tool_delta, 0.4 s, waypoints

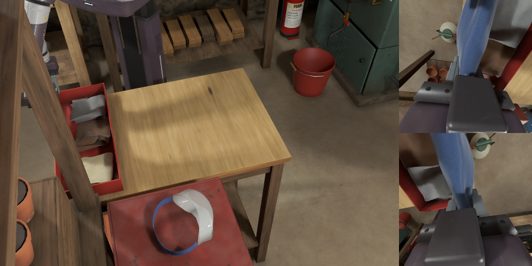R -553 963 1100, 3 99 -10, -97 0 -23, 32. L -523 961 976, -1 100 9, 97 -1 24, 28. Base. Camera 1874, -2 74 68, 100 3 0

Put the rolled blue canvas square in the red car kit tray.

R499495500500499499490 L498505498502500502492 B500500500
